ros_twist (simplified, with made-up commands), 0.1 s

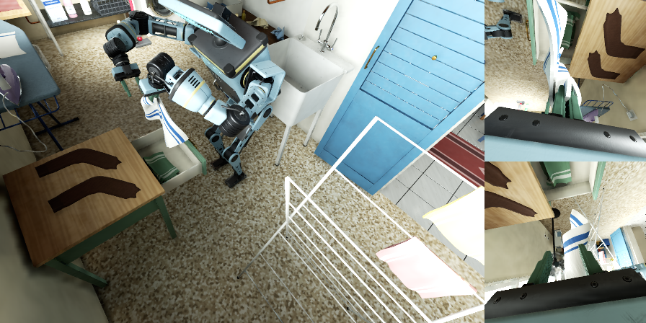R 547 -89 1044, 6 76 -64, -100 1 -8, 51. L 538 96 1133, 12 -43 -90, 99 1 13, 3. Base. Camera 796 889 1806, -43 -40 -81, -77 63 10

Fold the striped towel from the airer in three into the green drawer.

right_twist: {linear: {x: 0.000, y: 0.000, z: 0.000}, angular: {x: 0.00, y: 0.00, z: 0.00}}
right_gripper: {position: 0.051}
left_twist: {linear: {x: 0.000, y: 0.000, z: 0.000}, angular: {x: 0.00, y: 0.00, z: 0.00}}
left_gripper: {position: 0.000}
cmd_vel: {linear: {x: 0.000, y: 0.000}, angular: {z: 0.00}}
